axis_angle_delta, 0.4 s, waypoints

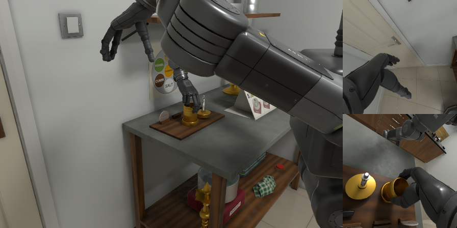R 443 -442 92, 0 0 -100, -69 73 0, 57, tips 17 10 124, 25 82 125, 6 82 124, -10 43 56, -22 42 51. L 529 33 411, 0 0 -100, -100 0 0, 96, tips 15 12 123, 21 -106 124, 4 -106 125, -13 -107 122, -28 -104 102. Base. Camera 251 674 530, 23 -89 -38, -97 -25 0

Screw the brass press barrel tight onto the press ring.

right position: 0.2 0.1 -1.3; rotation: 0.02 -0.02 -1.00 14.9; gripper: 4.3; thumb: 0.5 6.1 -2.6; index: -0.4 -3.2 -0.8; middle: -0.1 -3.0 -0.9; ring: 0.0 0.0 0.0; little: 0.1 -0.1 0.1
left position: 0.2 -0.1 -0.1; rotation: 0.27 0.89 -0.36 0.2
base: 0.0 0.0 0.0
